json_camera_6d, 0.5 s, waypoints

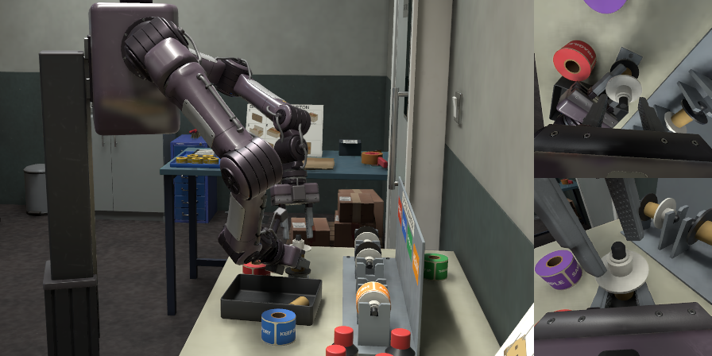R 77 207 1778, 52 30 80, 81 12 -57, 31. L 75 136 1764, 7 99 -13, 97 -4 23, 48. Base. Camera 614, 0 -98 -20
{"right": {"position": [0.077, 0.207, 1.778], "rotation": [0.270, -0.946, 0.178, 0.811, 0.124, -0.572], "gripper": 0.031}, "left": {"position": [0.075, 0.136, 1.764], "rotation": [-0.221, 0.145, 0.964, 0.972, -0.042, 0.229], "gripper": 0.048}, "base": [0.000, 0.000, 0.000]}

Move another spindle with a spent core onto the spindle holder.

{"right": {"position": [0.077, 0.207, 1.779], "rotation": [0.273, -0.944, 0.186, 0.811, 0.122, -0.573], "gripper": 0.025}, "left": {"position": [0.075, 0.153, 1.768], "rotation": [-0.221, 0.147, 0.964, 0.972, -0.046, 0.230], "gripper": 0.011}, "base": [0.000, 0.000, 0.000]}
